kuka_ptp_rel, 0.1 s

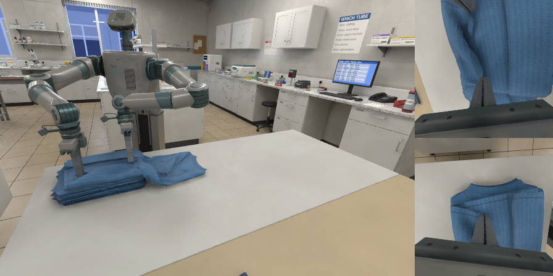R joints 81 -2 -96 61 -95 81 -50, 676 89 78, 0 0 -100, -92 -40 0, 3. L joints 77 45 -94 125 -123 93 27, 548 245 98, 27 20 -94, -77 -55 -34, 2. Torso joints 747. Base. Camera 1290 721 555, -91 -15 -38, -18 98 4

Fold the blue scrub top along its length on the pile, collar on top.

R: PTP_REL {A1 0.34, A2 0.01, A3 0.19, A4 -0.27, A5 0.26, A6 0.29, A7 -0.84}
R: GRIP(4.4)
L: PTP_REL {A1 0.20, A2 0.08, A3 0.12, A4 0.00, A5 0.25, A6 0.07, A7 -0.15}
L: GRIP(3.9)
